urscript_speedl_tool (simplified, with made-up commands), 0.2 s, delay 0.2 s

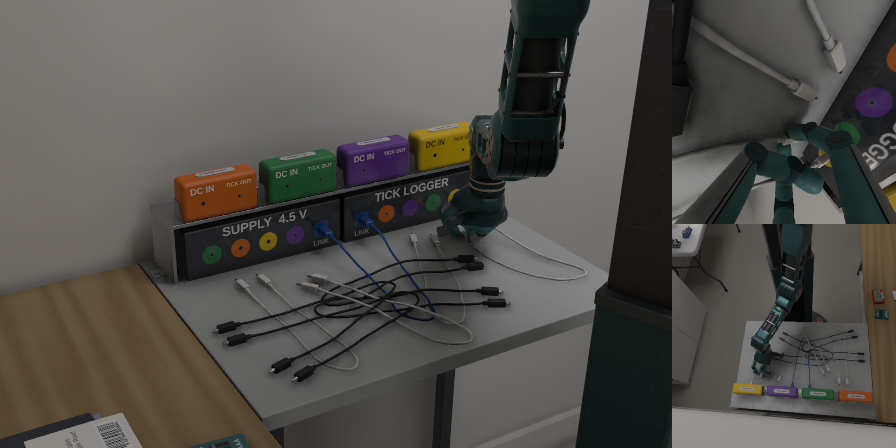R 238 734 1525, -13 77 63, -16 -64 75, 23, tips 0 29 106, 13 8 151, -13 7 151. Base. Camera 1563, 0 43 90, 100 0 0

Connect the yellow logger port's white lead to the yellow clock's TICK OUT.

speedl(in_tool([0.000, 0.000, 0.000, 0.00, 0.00, 0.00]), a=5)
rq_move(246)
set_thumb([0.000, 0.000, 0.000])
set_index([-0.006, -0.001, -0.008])
set_middle([0.006, -0.005, -0.007])
set_base([0.000, 0.000, 0.00])
